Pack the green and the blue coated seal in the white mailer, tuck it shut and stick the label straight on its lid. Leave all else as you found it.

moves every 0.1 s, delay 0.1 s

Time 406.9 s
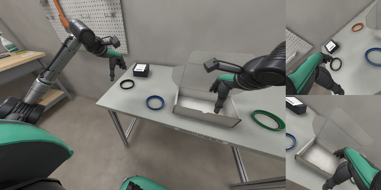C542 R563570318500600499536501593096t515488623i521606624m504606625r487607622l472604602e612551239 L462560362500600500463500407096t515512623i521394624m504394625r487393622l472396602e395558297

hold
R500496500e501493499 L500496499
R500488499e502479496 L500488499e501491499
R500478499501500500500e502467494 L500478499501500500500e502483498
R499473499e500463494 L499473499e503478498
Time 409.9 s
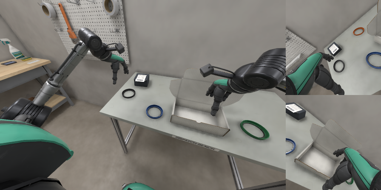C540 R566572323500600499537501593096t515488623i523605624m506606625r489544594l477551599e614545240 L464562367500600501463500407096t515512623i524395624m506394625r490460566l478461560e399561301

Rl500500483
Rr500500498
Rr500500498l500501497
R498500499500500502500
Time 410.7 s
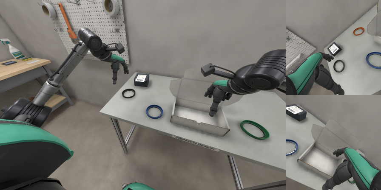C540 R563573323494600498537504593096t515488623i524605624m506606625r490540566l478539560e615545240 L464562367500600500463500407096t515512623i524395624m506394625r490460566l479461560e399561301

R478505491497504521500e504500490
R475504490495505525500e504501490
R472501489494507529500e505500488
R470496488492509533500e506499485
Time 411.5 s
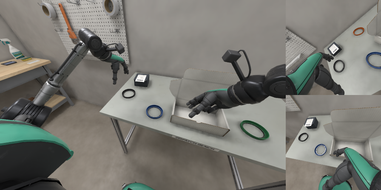C540 R540571314425566493536549579096t515488623i524605624m506606625r490540566l479539560e618545230 L464562367500600500463500407096t515512623i524395624m506394625r490460566l479461560e399561301

R481464496479522548500e505499480
R490459501477524550500e504499479
R500456506474526552500e504498477
R512457511470528553500e504498475
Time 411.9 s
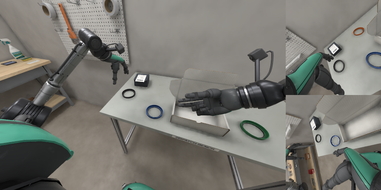C540 R530555313401507510511585551096t515488623i524605624m506606625r490540566l479539560e620544223 L464562367500600500463500407096t515512623i524395624m506394625r490460566l479461560e399561301

R525460517468529555500e503497476
R537466521466529556500e502495477
R548476523465530557500
R557487522465530557500
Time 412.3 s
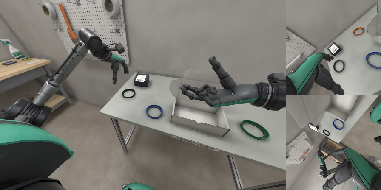C540 R540537321431456557457589516096t515488623i524605624m506606625r490540566l479539560e621542213 L464562367500600500463500407096t515512623i524395624m506394625r490460566l479461560e399561301

R564499519465531557500
R568512514465531557500
R567524507466531556500
R564534499467531555500
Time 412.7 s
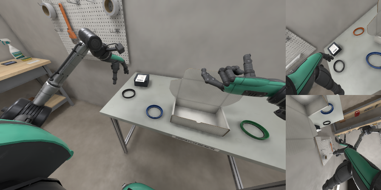C540 R567536330499468595409539512096t515488623i524605624m506606625r490540566l479539560e621541204 L464562367500600501463500407096t515512623i524395624m506394625r490460566l479461560e399561301

R559541490469532553500
R552547482470532551500
R544548475472531548500
R535544470475530544500
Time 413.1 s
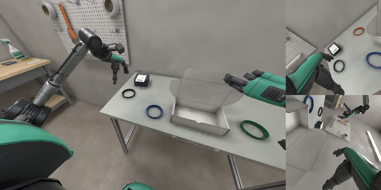C540 R593555327543530585415482549096t515488623i524605624m506606625r490540566l479539560e620538195 L464562367500600500463500407096t515512623i524395624m506394625r490460566l479461560e399561301

R528542465477530540500
R522540462478529536500
R516537461479528533500
R510532462481525529500
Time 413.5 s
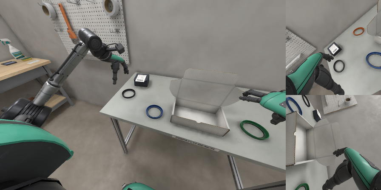C540 R605574312540579548460468586096t515488623i524605624m506606625r490540566l479539560e618535187 L464562367500600500463500407096t515512623i524395624m506394625r490460566l479461560e399561301

R505527464483523525500
R502522467485520522500
R500517471487517518500
R499513476489514515500
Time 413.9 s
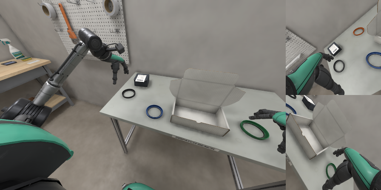C540 R607587296517597516500484599096t515488623i524605624m506606625r490540566l479539560e616533182 L464562367500600501463500407096t515512623i524395624m506394625r490460566l479461560e399561301

R498510482491511511500
R498507487493508508500
R498503492496504504500
hold
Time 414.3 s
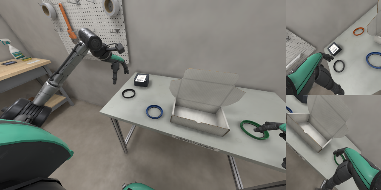C540 R606592288501600501518498598096t515488623i524605624m506606625r490540566l479539560e615532180 L464562367500600501463500407096t515512623i524395624m506394625r490460566l479461560e399561301

hold
R500500500500500500500
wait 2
B502496500
B506485501
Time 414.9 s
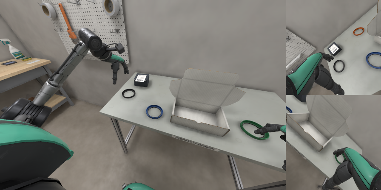C540 R606592287500600500520500598096t515488623i524605624m506606625r490540566l479539560e615531179 L464562367500600501463500407096t515512623i524395624m506394625r490460566l479461560e399561301

B512471503
B518458504
B522451504
B522450503
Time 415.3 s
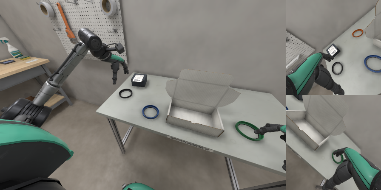C540 R606591287501600500520500598096t515488623i524605624m506606625r490540566l479539560e617531180 L465562367501600501463501407096t515512623i524395624m506394625r490460566l479461560e401561301

R501500501 B518457503
B513469502
B506485502
hold
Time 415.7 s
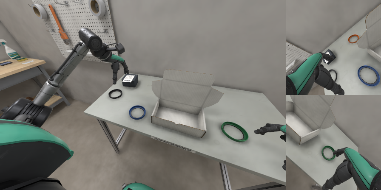C540 R605592287499600500520500598096t515488623i524605624m506606625r490540566l479539560e613531179 L464562367499600500463500407096t515512623i524395624m506394625r490460566l479461560e397561301

hold
hold
hold
hold
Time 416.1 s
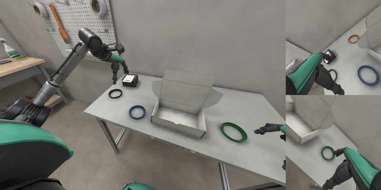C540 R606591287501600500520500598096t515488623i524605624m506606625r490540566l479539560e616531179 L465562367500600501463501407096t515512623i524395624m506394625r490460566l479461560e400561301

hold
hold
hold
R500505515500497498500t500505501i500492501m500495500 L507513498501504501500t500495501i500508501m500505500
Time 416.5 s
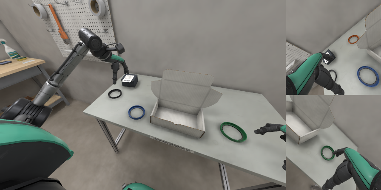C540 R606592287500600500520500598096t515488623i524605624m506606625r490540566l479539560e615531179 L464562367500600501463500407096t515512623i524395624m506394625r490460566l479461560e399561301

R502512530500493497500t500510501i500486501m500489500 L516527497502508502500t500490501i500514501m500511500
R503518542500490496500t500511501i500486500m500488500 L523538496502512503500t500489501i500514500m500512500
R503519547500490495500t500513500i500489500m500488500 L525541496502513504500t500487500i500511500m500512500
R502520549500489494500t500512500i500488500m500488500 L525544495502513504500t500488500i500512500m500512500
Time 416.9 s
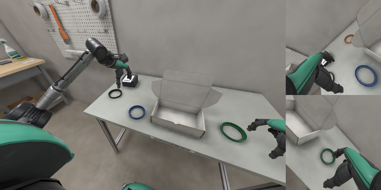C540 R607596297504600500512500599082t515497624i524592625m506596625r490540566l479539560e619537190 L469571367497600503454501411082t515503624i524408625m506404625r490460566l479461560e399564300

R502519549500489493500t500512500i500487500m500488500 L525544494503513503500t500488500i500513500m500512500
R502519548501489493500t500513500i500488500m500488500 L525544494503514503500t500487500i500512500m500512500
R502519547501489494500t500512500i500490500m500488500 L525544494503514503500t500489500i500510500m500512500
R503517542501490495500t500510500i500495500m500489500e495513540 L525544494503513503500t500490500i500505500m500511500
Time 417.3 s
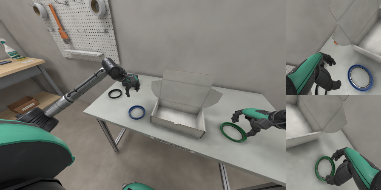C540 R608604317512599501496500600052t515512624i524577625m506581625r490540566l479539560e621546209 L480589365493599507438501421052t515488624i524423625m506419625r490460566l479461560e402570298

R502513535501492496500t500503500i500496500m500495500 L525542494503513503500t500496500i500504500m500505500
R501507520501496497500t500502500m500496500 L521537495502512503500t500497500m500503500
Rt500499500i500499500m500499500 L516530496502509502500t500501500i500501500
R501499500t500509498i499496499m500495498r500500499l500500499 L509517497502505501500t500492499i499504499m500505499r500500499l500500499
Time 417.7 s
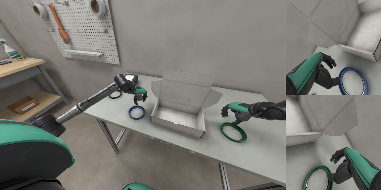C540 R608610330517599502485500599036t515520624i524570625m506572625r490540566l479539560e619551223 L489606363489599512425500434036t515479624i524430625m506428625r490460566l479461560e407577297

Rt500502500i499500500m500499500r500501500l500500499 L504506498501502500500t500498500i499500500m500501500r500500501l500500499
Rt500506499i500497499m500497499 Lt500494499i500502499m500503499r500500499
Rt500498501i501502501m500502501r500500501l500500501 Lt500501500i501498500m501498500r500500501l500500501
hold
